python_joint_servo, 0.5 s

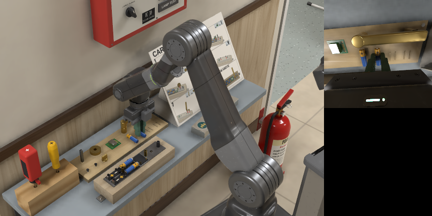R joints -13 44 87 0 50 3, 566 49 31, 0 0 -100, 18 -98 0, 13. Torso joints 381. Base. Camera -528 785 1204, 62 -47 -63, -60 -80 1
arm.servo_j([-0.226, 0.764, 1.513, -0.002, 0.866, 0.046])
arm.gripper.move(0.013)
torso.move(0.381)
base.move(0.000, 0.000, 0.000)

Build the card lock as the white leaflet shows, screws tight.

arm.servo_j([-0.248, 0.716, 1.524, 0.004, 0.899, -0.078])
arm.gripper.move(0.000)
